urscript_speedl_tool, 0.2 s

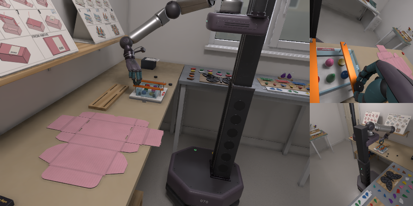R -81 428 1208, 0 100 0, 52 0 -85, 22, tips 15 27 125, 24 64 126, 6 65 125, -10 40 66, -22 39 60. Base. Camera 1294, 3 42 91, 100 -7 0

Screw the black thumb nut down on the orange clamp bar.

speedl(in_tool([0.004, 0.005, 0.004, 0.01, 0.01, 1.26]), a=5)
rq_move(201)
set_thumb([0.001, 0.001, -0.002])
set_index([0.001, 0.007, -0.001])
set_middle([0.000, -0.006, 0.003])
set_ring([0.000, 0.000, 0.000])
set_little([0.000, 0.000, 0.000])
set_base([0.000, 0.000, 0.00])
